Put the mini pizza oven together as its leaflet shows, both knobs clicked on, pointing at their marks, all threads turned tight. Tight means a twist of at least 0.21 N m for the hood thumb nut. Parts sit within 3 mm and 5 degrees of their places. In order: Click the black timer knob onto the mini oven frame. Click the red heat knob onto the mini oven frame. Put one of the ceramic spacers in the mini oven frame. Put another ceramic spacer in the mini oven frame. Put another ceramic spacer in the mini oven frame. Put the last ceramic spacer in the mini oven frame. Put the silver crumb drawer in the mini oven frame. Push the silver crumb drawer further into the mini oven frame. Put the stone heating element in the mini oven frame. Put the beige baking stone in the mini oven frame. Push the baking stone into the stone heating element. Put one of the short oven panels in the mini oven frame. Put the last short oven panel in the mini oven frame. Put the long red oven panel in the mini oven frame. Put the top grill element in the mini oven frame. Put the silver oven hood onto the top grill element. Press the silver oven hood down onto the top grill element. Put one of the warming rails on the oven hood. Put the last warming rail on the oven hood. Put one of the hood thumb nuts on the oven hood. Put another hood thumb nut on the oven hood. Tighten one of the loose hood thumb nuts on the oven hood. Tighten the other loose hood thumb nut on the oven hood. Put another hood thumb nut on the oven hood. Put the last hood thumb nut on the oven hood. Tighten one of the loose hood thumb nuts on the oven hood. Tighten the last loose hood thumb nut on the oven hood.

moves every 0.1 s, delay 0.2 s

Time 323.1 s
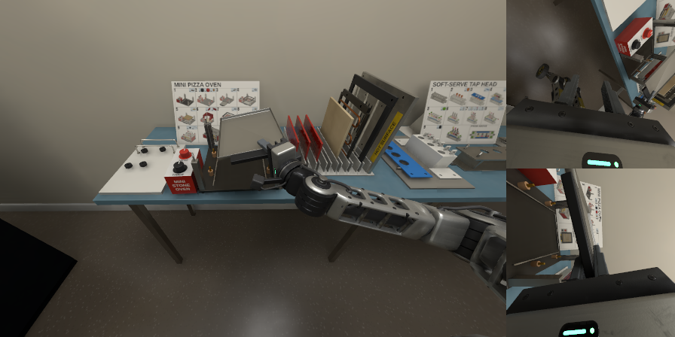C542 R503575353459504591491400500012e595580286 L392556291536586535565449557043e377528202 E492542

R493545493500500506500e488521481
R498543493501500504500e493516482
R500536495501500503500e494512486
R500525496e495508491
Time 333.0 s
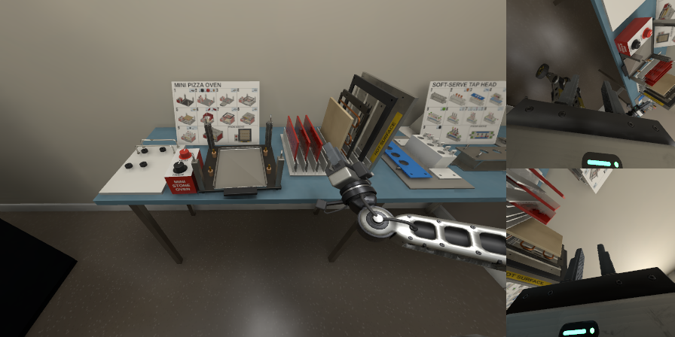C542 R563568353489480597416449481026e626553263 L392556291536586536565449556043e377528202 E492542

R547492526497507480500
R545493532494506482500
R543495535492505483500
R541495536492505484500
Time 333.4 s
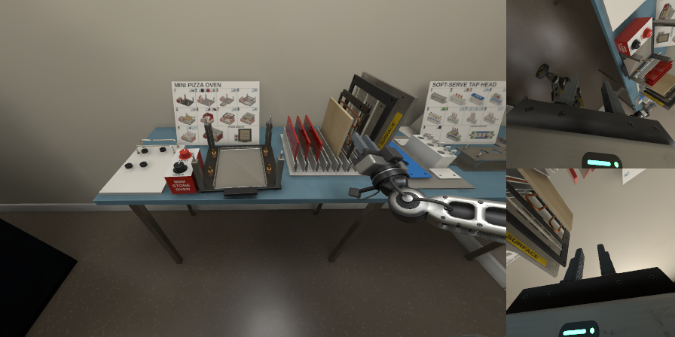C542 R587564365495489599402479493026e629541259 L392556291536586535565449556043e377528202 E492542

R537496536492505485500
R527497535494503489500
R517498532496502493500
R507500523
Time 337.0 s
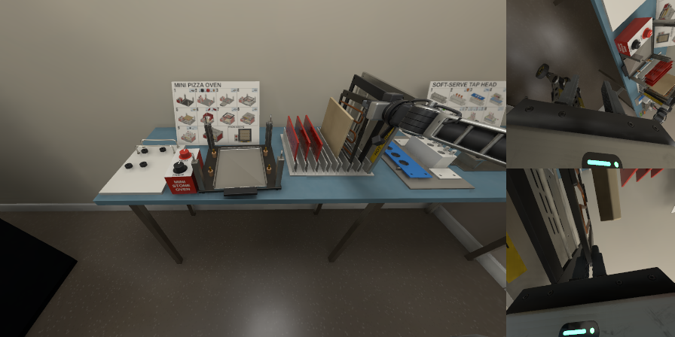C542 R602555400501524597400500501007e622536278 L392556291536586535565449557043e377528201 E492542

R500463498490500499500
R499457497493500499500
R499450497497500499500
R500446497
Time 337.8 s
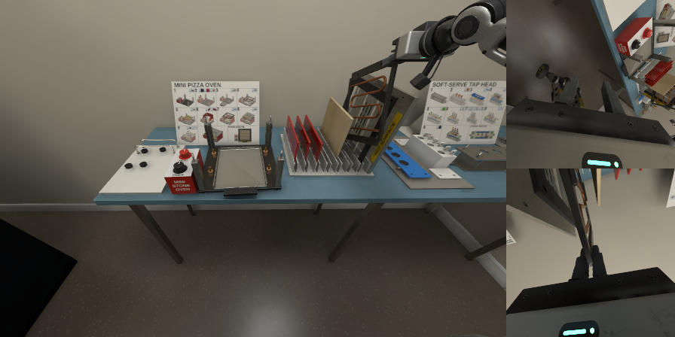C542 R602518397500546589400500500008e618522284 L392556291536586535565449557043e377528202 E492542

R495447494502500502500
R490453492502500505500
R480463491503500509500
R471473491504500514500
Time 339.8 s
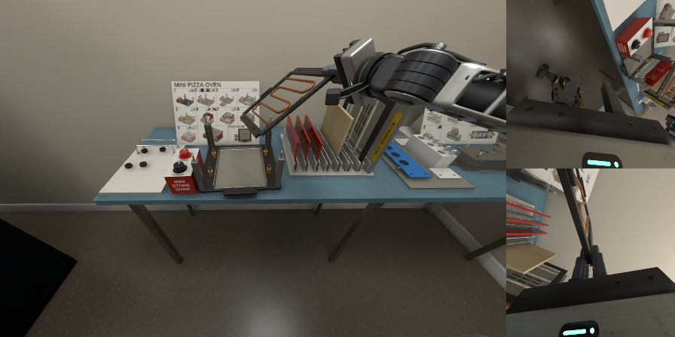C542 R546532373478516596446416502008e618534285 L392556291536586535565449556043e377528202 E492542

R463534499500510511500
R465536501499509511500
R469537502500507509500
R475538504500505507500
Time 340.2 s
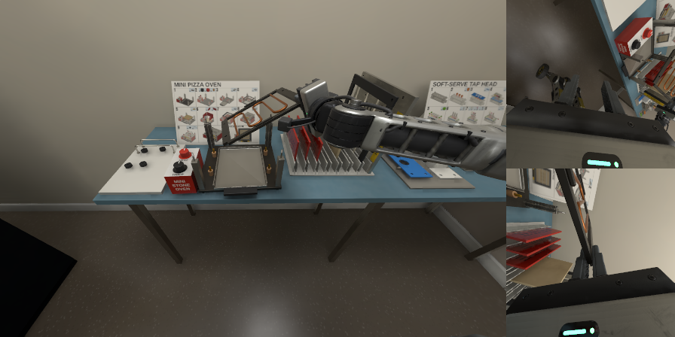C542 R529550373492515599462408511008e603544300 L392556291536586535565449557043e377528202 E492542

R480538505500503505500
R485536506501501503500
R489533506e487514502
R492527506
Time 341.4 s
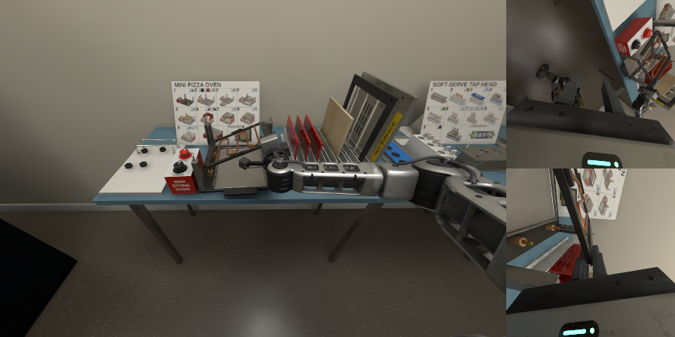C542 R517578377497516599467406514008e588559305 L392556291536586535565449557043e377528202 E492542

hold
R499498500502500503500
hold
hold
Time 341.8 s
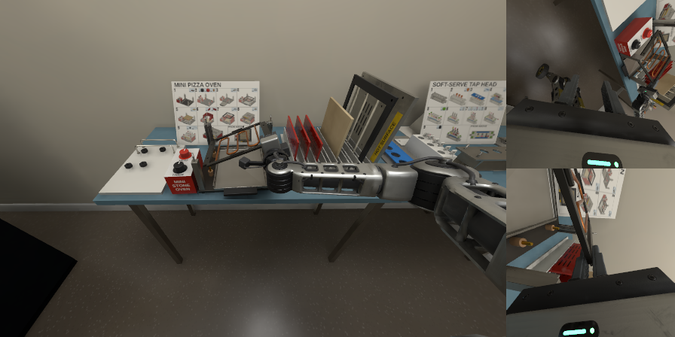C542 R517578377498515599469406514008e587559305 L392556291536586535565449557043e377528202 E492542

R501498499502500502500
hold
R500500499502501502500
R498503499
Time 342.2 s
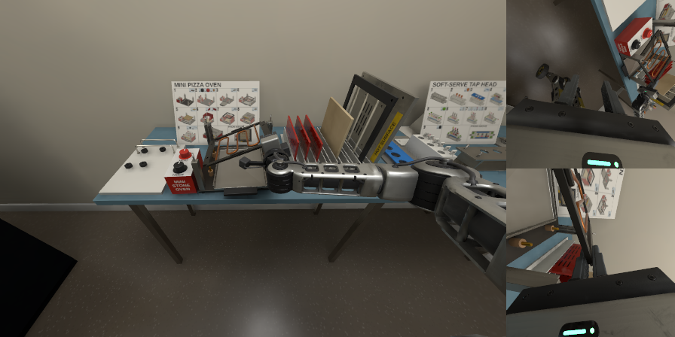C542 R517578377497514599469406513008e588559305 L392556291536586535565449557043e377528202 E492542

R497507498503502503500
R497511497504503504500
R498514497504503505500
R500516498503502505500
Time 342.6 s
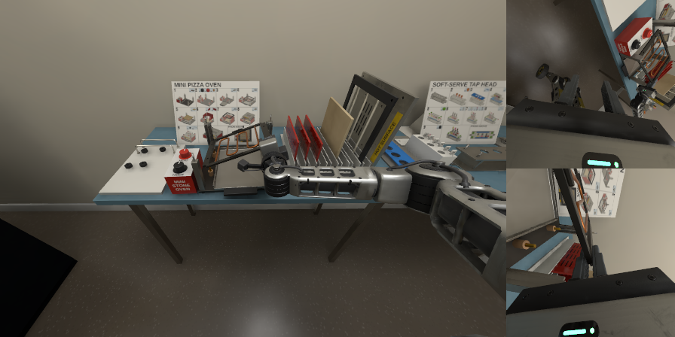C542 R516582377501512599471405512008e585562305 L392556291536586535565449557043e377528202 E492542

R501518498503500507500
R504521497504500509500
R506523497505500511500e500512493
R506524497506500511500
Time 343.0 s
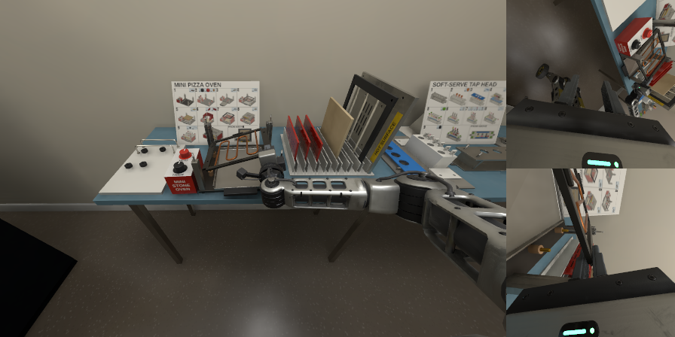C542 R517590376501509600479403509008e584568303 L392556291536586535565449557043e377528202 E492542

R504524498506500512500
R503525498505500513500
R502521498505500512500
R502516499504500510500
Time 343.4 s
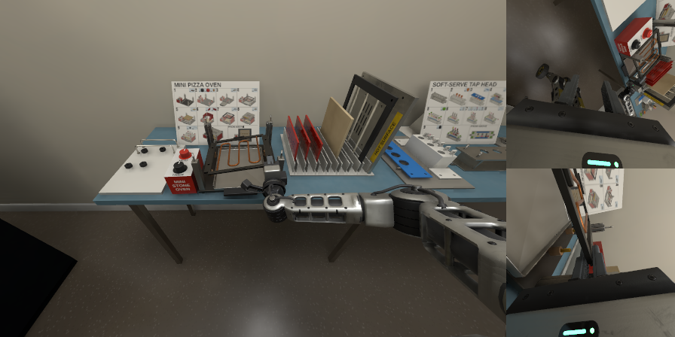C542 R519602375501502600494400502009e582574299 L392556291536586535565449556043e377528202 E492542

R501511499503500507500
R501506499503500505500
hold
R500499500
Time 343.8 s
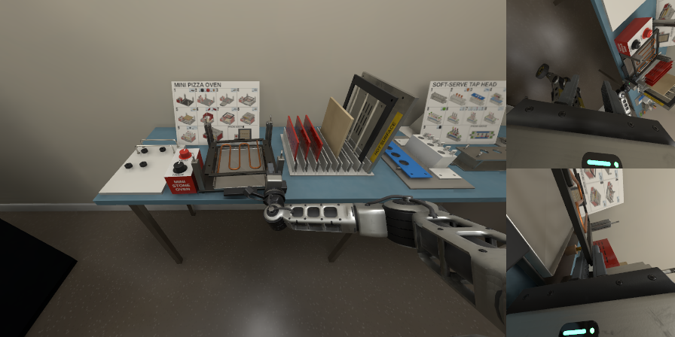C542 R519608375500499600503400499009e581578297 L392556291536586535565449557043e377528202 E492542

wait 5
R500497500
hold
hold
hold
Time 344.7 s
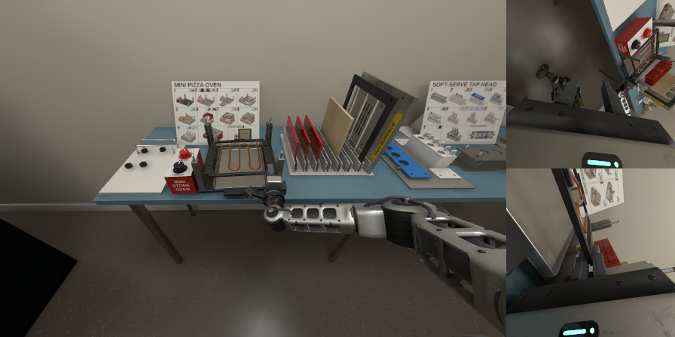C542 R519608375500499600503400499009e581578297 L392556291536586535565449557043e377528202 E492542

hold
R501499500502501503500
R501500501
R500501501502500503500
R499502500
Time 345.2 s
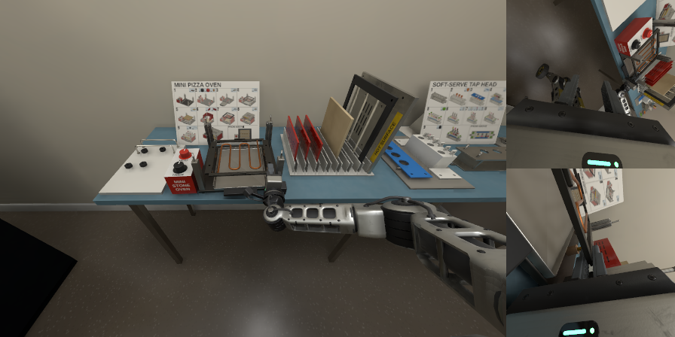C542 R520608375501499600503400499009e580578297 L392556291536586535565449557043e377528202 E492542

R500503499
R500504499
R500504500
R500502500501500502500
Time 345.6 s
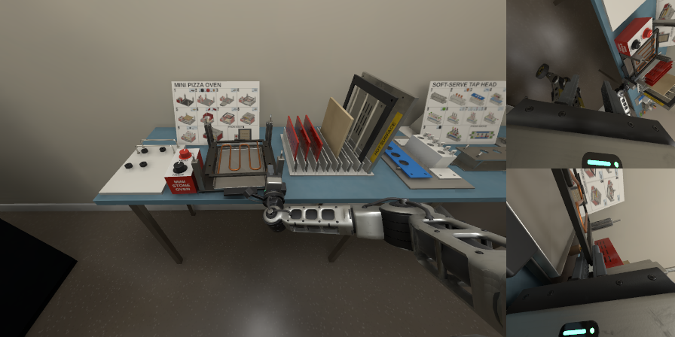C542 R519610375501499600504400499009e579579297 L392556291536586535565449556043e377528202 E492542

R500501499499500502500
R500500499498500502500
R500498500498500502500
R500497500499500502500
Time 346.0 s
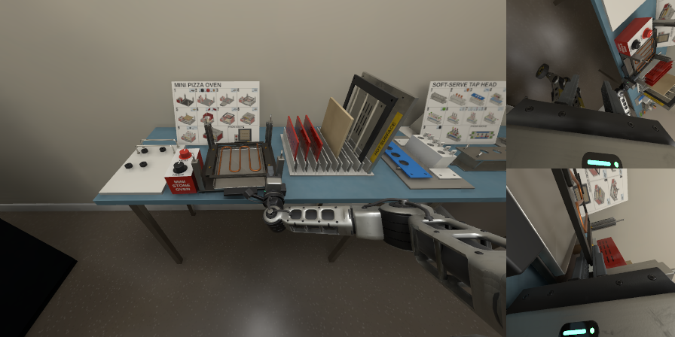C542 R519611375501504600503400504009e580579297 L392556291536586535565449557043e377528202 E492542

R500497500500500503500
hold
hold
R500498500502500502514
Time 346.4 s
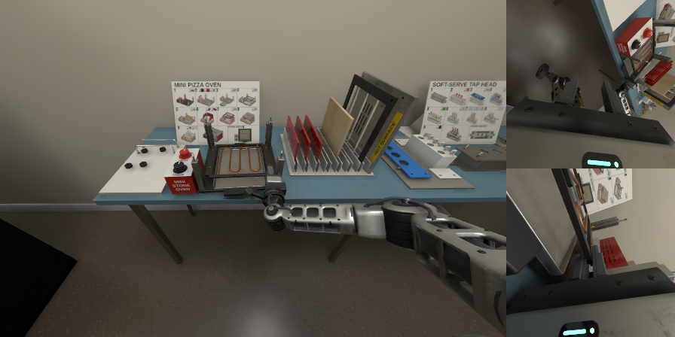C542 R519611375501506600504400506009e580578297 L392556291536586535565449557043e377528202 E492542

R500498500500500500500
R500500499
R500501498
R501501496
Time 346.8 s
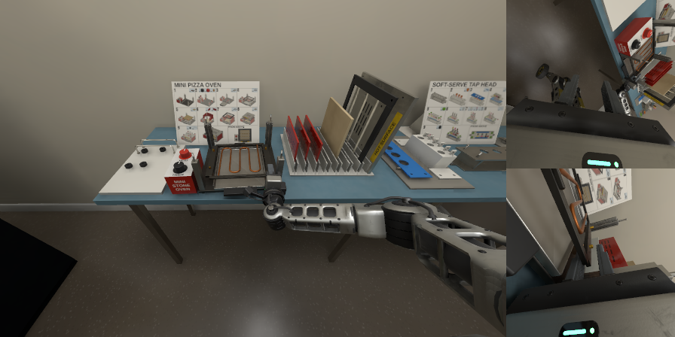C542 R519610375501506600504400506023e581578297 L392556291536586535565449556043e377528202 E492542

R501501491
R500500484e505500498
R500500477e506500497
R501498472
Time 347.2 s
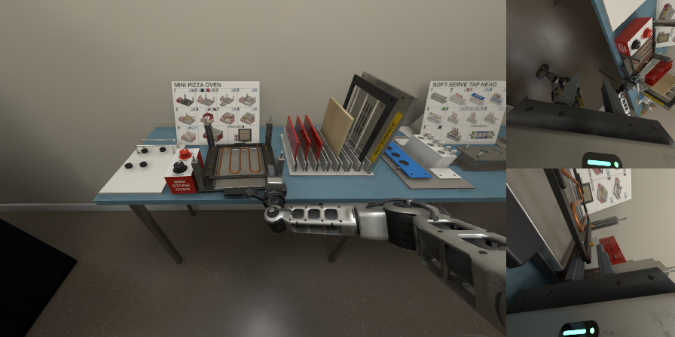C542 R519611370501506600504400506023e582578296 L392556291536586535565449557043e377528202 E492542

R504497468500500498500
R509495466500499495505
R519491471499498487500
R532487478498497478500
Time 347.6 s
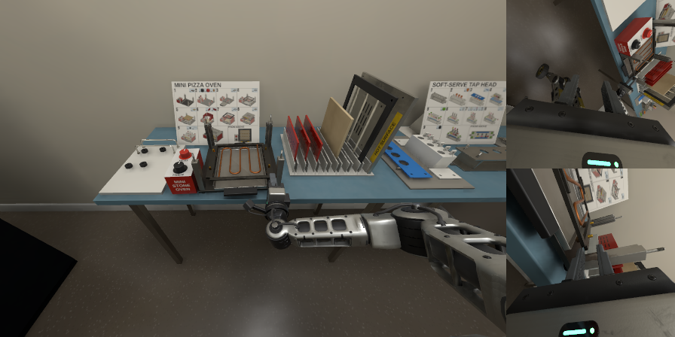C542 R521609359500506600501400506028e587579293 L392556291536586536565449556043e377528202 E492542

R542484483498497471500e541470493
R548482485498496467500
R549481491498495466500
R549482499498495466500
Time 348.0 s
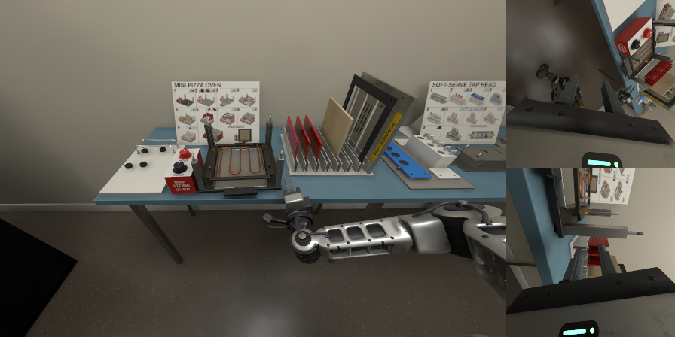C542 R538603350498510600462408508028e604568289 L392557291536586536565449556043e377528202 E492542

R546484512498496469500
R544486524498497472500
R543487531498497474500
R543487534498497474500
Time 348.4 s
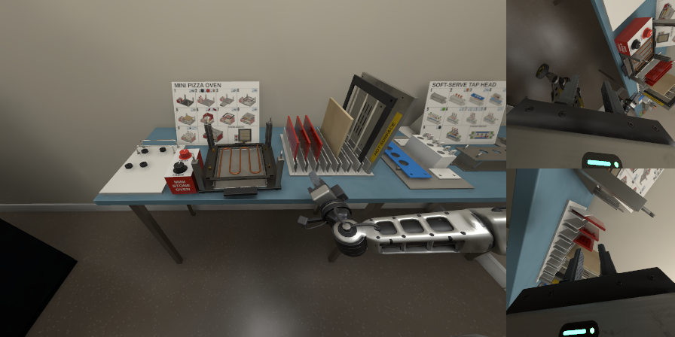C542 R558596354498514599424436508028e619552280 L392557291536586536565449556043e377528202 E492542

R543487535498496474500
R542486535498496475500
R541487535498497476500
R539488535498497476500e502487500
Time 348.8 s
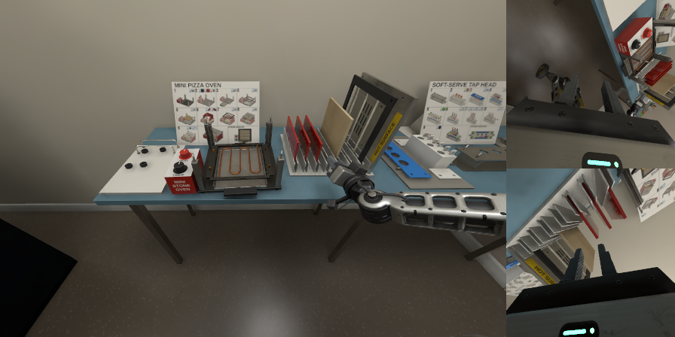C542 R576590369498518598405469504028e624543274 L392557291536586535565449556043e377528202 E492542

R532492533499497480500
R522496532499498487500
R511500525499500493500
R503501517
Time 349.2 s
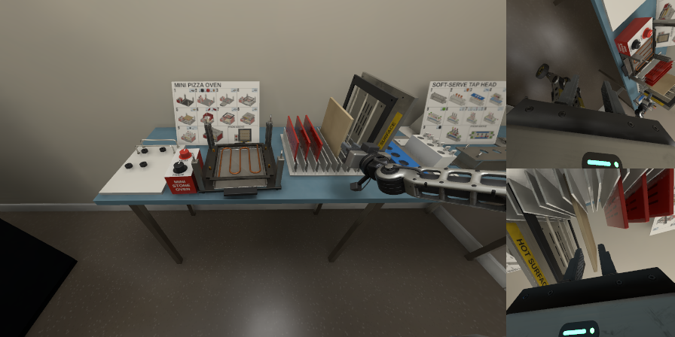C542 R590587383500521598400498501028e623540276 L392556291536586535565449556043e377528202 E492542

R500502509500500500500
hold
hold
hold
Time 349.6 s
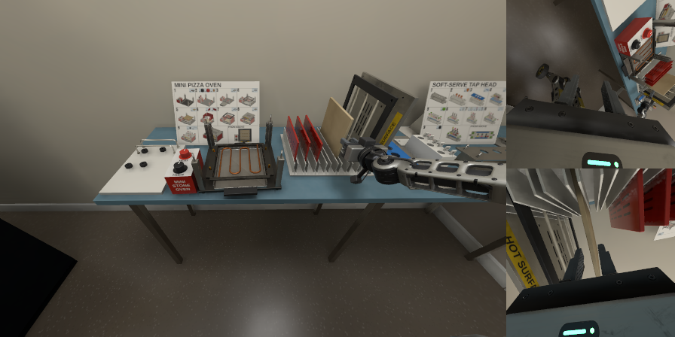C542 R591587388501521598400500501028e621541279 L392556291536586535565449556043e377528202 E492542

hold
hold
R500501500
R500502500
R500501500
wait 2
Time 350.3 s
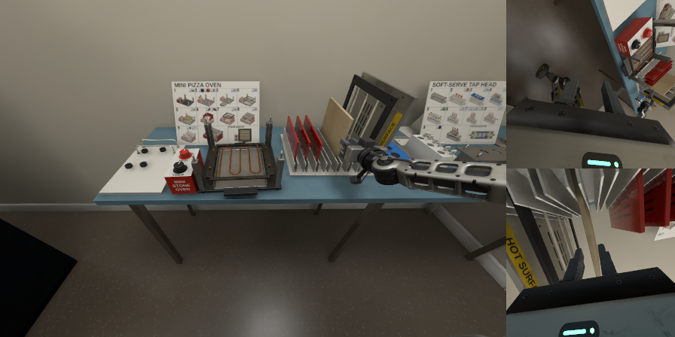C542 R591588388501521598400500501028e621541279 L392556291536586535565449556043e377528202 E492542

R500500504
R500501508
R499503517
R499505525
R499506530
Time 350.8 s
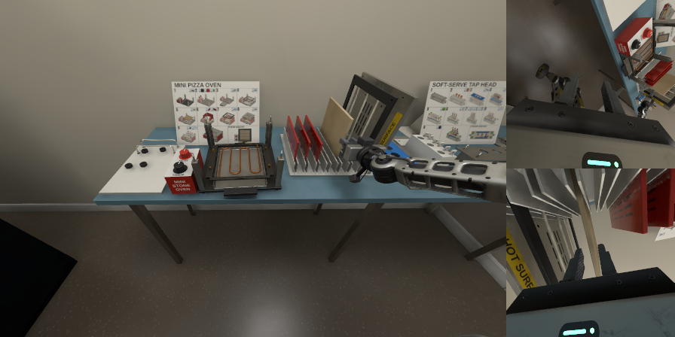C542 R591588392501521598400500501028e620542282 L392556291536586536565449556043e377528202 E492542

R500507532
R500507529
R500505524
R500504516
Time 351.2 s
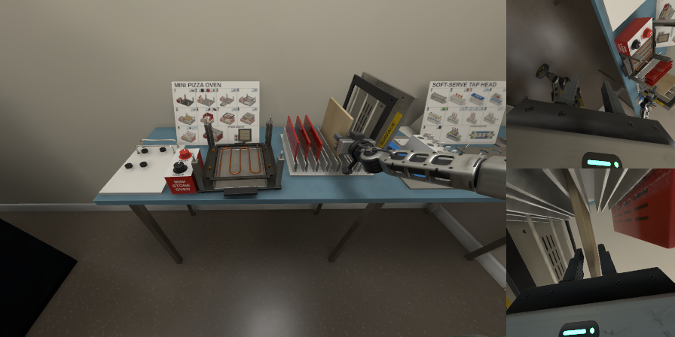C542 R591591405501521598400500501028e612546291 L392556291536586535565449556043e377528202 E492542

R500502509
hold
hold
R501500500500500500472
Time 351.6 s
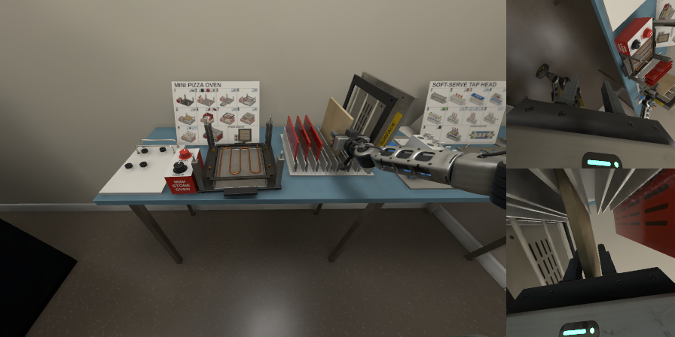C542 R591592410501521598400500501028e609548294 L392556291536586535565449556043e377528202 E492542

hold
R500500500
hold
hold
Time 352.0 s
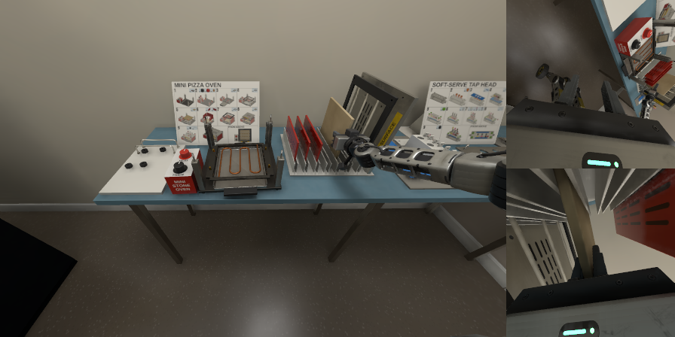C542 R591592410501521598400500501010e609548294 L392556291536586535565449556043e377528202 E492542

hold
R500498500499500500500
R500494499497500500500
R500484499496500500500
R501472497495500500500
R500457496498500500500
